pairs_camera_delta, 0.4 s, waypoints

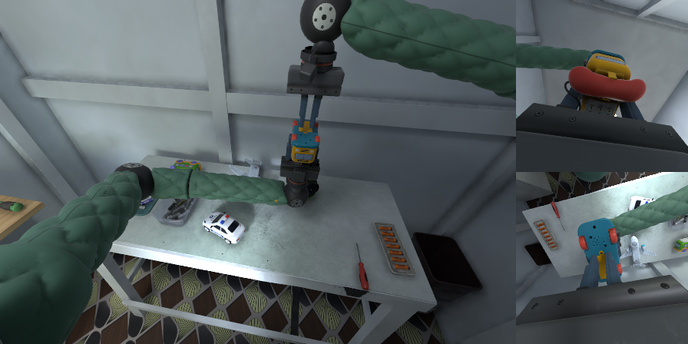R 120 -123 510, 0 76 65, -99 -11 13, 14. L 123 -86 562, 0 -77 -64, -99 -10 12, 57. Base. Head 9 39. Camera 689, 0 -77 -64

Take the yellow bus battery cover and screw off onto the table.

R: position x=+1 y=+13 z=+13 rotation rx=-0.1 ry=-0.4 rz=-0.3 | L: position x=+0 y=+0 z=+0 grip=-10 | base forward=+0 left=+0 turn_left=+0.0
